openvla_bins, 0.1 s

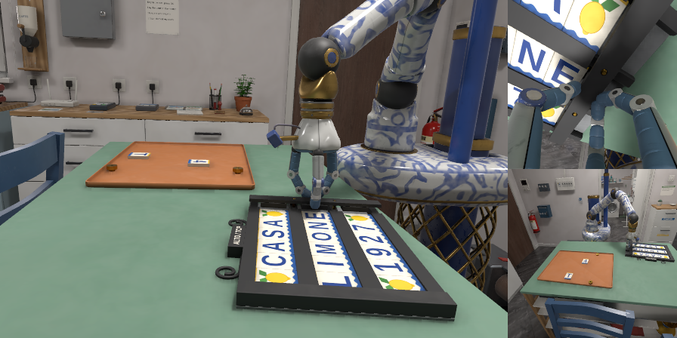R 112 53 738, -1 98 19, 3 -19 98, 17, tips 0 -24 146, 5 12 142, -5 12 141. Base. Camera 259, 4 -97 -24

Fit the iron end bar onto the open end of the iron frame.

128 130 128 128 128 128 31 128 128 128 128 128 128 128 128 128 128 128 128
